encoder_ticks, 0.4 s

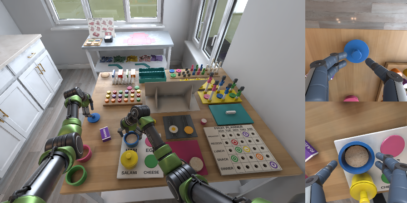R joints -28 28 78 -148 81 -53, 575 107 939, 0 0 -100, -13 -99 0, 91, tips 0 -54 145, 12 54 146, -12 54 147. L joints 16 48 43 15 -53 157, 776 396 942, 0 0 -100, 100 -4 0, 44, tips 0 31 145, 12 -30 147, -12 -30 147. Torso joints 683. Base. Camera 117 -2 1691, 70 -3 -71, -5 -100 0
1730,2361,2934,366,2970,1447,91,0,-54,145,12,54,146,-12,54,147,2229,2589,2542,2218,1444,3831,44,0,31,145,12,-30,147,-12,-30,147,683,0,0,2048

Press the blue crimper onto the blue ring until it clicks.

1752,2303,3060,356,3021,1494,85,0,-50,146,12,50,147,-12,49,147,2229,2610,2441,2226,1524,3810,44,0,32,145,12,-30,147,-12,-30,147,683,0,0,2048
